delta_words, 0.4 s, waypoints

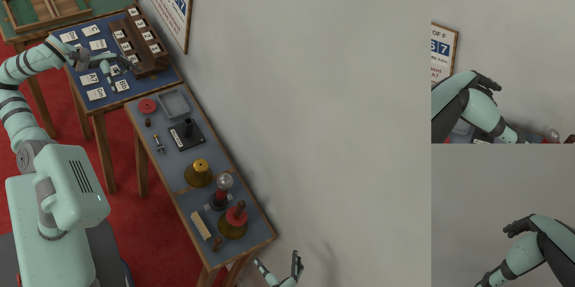R 278 1045 307, -15 31 94, 98 -6 17, 81, tips 13 -10 103, 18 89 104, 3 90 105. L -128 999 788, 72 43 -54, -59 -2 -80, 61, tips 13 11 103, 13 -89 104, 5 -36 63. Base. Camera 1416, 11 85 51, 99 -12 0

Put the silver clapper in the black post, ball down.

R right 6 down 3 near 1 tipaway 0 L right 7 down 1 near 1 tipaway 0t500500500i500500500m500500500
